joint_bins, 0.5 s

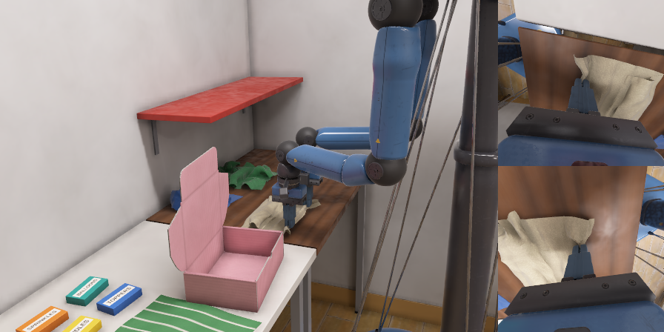R joints -25 -4 96 0 -92 -66, 384 -76 27, 1 0 -100, -100 -1 -1, 2. L joints -22 -5 97 0 -92 -69, 383 96 28, 0 0 -100, 100 0 0, 2. Torso joints 776. Base. Camera -91 1332 642, 42 -86 -31, -90 -42 -5

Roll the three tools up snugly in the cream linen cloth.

133 135 146 128 103 123 14 130 135 144 128 105 126 0 128 128 128 128
